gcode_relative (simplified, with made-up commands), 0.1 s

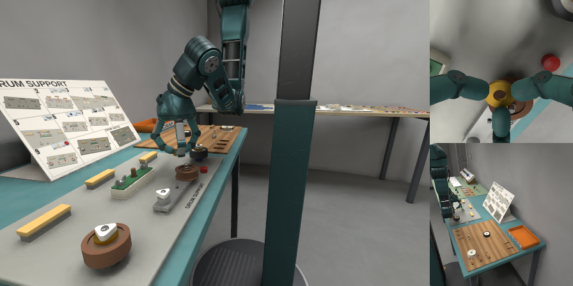R 149 286 62, -1 0 -100, -99 -12 1, 24, tips 0 -22 137, 17 10 137, -17 10 137. Base. Camera -108 719 234, 33 -90 -28, -94 -34 -1

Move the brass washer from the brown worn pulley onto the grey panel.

G91 G1 X0.0 Y0.0 Z0.0 A0.0 B0.0 C0.0 S9.1
M100 (index) 0.0 1.0 -0.6
M100 (middle) 0.5 1.0 0.5
M100 (base) 15.2 0.0 0.0
